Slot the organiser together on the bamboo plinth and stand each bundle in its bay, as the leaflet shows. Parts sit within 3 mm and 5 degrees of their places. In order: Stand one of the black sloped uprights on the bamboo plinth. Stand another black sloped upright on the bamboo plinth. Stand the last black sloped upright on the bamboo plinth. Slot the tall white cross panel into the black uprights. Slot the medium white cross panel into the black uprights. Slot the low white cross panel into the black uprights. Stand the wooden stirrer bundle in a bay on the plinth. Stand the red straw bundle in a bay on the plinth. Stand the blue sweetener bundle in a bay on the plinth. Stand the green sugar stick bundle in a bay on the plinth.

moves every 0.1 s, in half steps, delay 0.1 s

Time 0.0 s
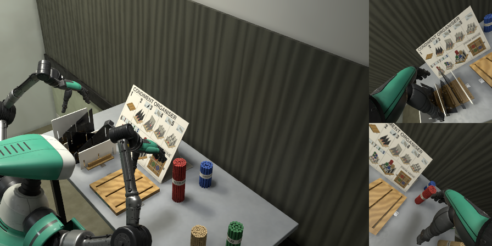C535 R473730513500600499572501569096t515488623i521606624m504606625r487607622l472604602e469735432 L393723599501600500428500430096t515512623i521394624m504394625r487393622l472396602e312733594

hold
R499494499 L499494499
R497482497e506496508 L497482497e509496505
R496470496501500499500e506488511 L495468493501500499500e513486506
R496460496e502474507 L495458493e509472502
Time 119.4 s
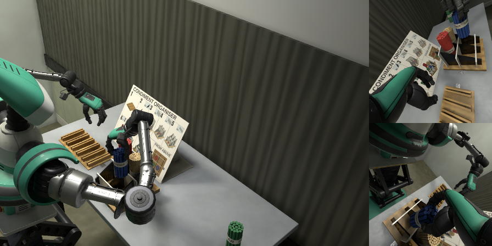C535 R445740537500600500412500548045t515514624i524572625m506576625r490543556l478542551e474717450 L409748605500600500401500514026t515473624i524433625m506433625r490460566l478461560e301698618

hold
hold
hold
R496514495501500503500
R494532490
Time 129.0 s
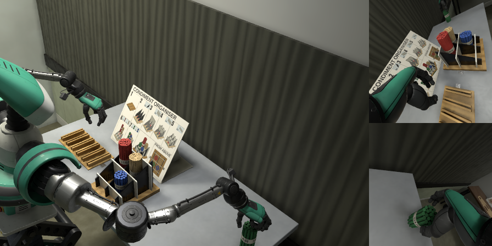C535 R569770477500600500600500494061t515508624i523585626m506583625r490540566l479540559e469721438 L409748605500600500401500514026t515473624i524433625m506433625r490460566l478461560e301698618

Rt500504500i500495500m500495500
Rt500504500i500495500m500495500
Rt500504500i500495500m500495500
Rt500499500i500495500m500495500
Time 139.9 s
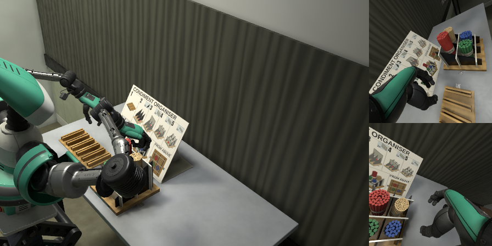C535 R465725527500600499592500538065t515507625i524586625m506586625r490540566l478539560e464685435 L409748605500600500401500514026t515473624i524433625m506433625r490460566l478461560e301699618

R576468440499462497500e471588414
R562474453499470497500
R540484468498480499500
R522492483498488499500
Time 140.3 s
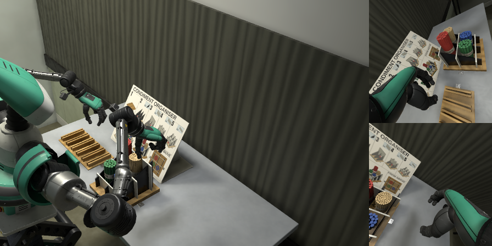C535 R478720517500600499582500557065t515507625i524586625m506586625r490540566l478539560e460697423 L409748605500600500401500514026t515473624i524433625m506433625r490460566l478461560e301699618

R508496493
R504498498500498500500
R501498498
hold
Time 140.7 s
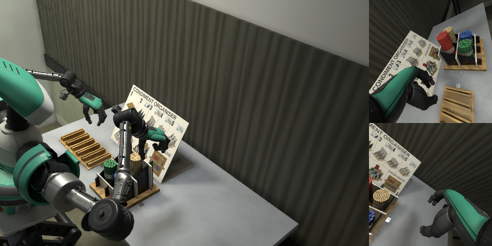C535 R480719515500600499580500560065t515507625i524586625m506586625r490540566l478539560e458700421 L409748605500600500401500514026t515473624i524433625m506433625r490460566l478461560e301699619

hold
hold
hold
hold
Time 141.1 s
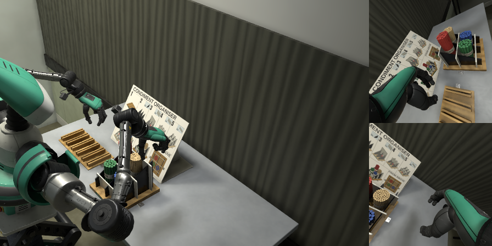C535 R479719515500600499580500560065t515507625i524586625m506586625r490540566l478539560e458700421 L409748605500600500401500514026t515473624i524433625m506433625r490460566l478461560e301699618

hold
hold
hold
hold
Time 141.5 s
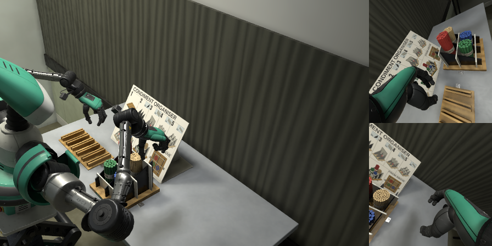C535 R479719515500600499580500560065t515507625i524586625m506586625r490540566l478539560e458700421 L409748605500600500401500514026t515473624i524433625m506433625r490460566l478461560e301699618

done
